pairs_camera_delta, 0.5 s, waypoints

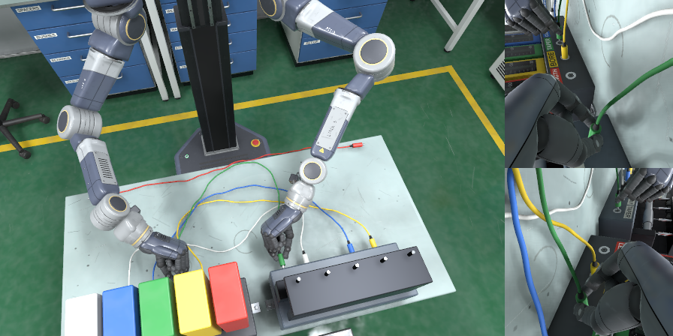R -185 276 869, 16 96 21, 98 -19 10, 2, tips 15 33 125, 16 57 126, 7 44 65, -10 42 58, -22 42 52. L 72 226 897, 17 96 21, 98 -19 11, 2, tips 15 -35 124, 16 -59 126, 7 -45 64, -10 -42 57, -22 -41 52. Base. Camera 943, 0 -48 -88

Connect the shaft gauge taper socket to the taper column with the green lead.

R: position x=+2 y=+8 z=-3 grip=-2 thumb thumb_x=+1 thumb_y=+9 thumb_z=-3 index index_x=+1 index_y=-9 index_z=-3 middle middle_x=+0 middle_y=+0 middle_z=-1 ring ring_x=+0 ring_y=+0 ring_z=-1 little little_x=+0 little_y=+0 little_z=+0 | L: position x=+1 y=+8 z=-3 rotation rx=+0.0 ry=+0.0 rz=+0.1 grip=-1 thumb thumb_x=+0 thumb_y=-8 thumb_z=-3 index index_x=+1 index_y=+9 index_z=-3 middle middle_x=+0 middle_y=+0 middle_z=+0 ring ring_x=+0 ring_y=+0 ring_z=-1 little little_x=+0 little_y=+0 little_z=-1
